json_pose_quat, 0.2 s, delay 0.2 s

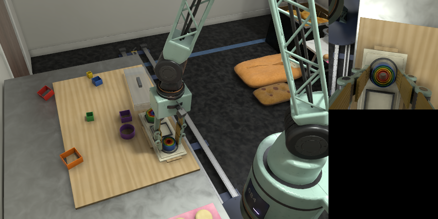R 391 -253 63, 0 0 -100, 100 0 0, 62. Base. Camera 683 443 925, -27 -68 -68, -93 35 1
{"arm": {"position": [0.391, -0.253, 0.063], "rotation": [0.001, 0.707, 0.707, -0.001], "gripper": 0.062}, "base": [0.000, 0.000, 0.000]}

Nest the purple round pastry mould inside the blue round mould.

{"arm": {"position": [0.410, -0.272, 0.090], "gripper": 0.076}}
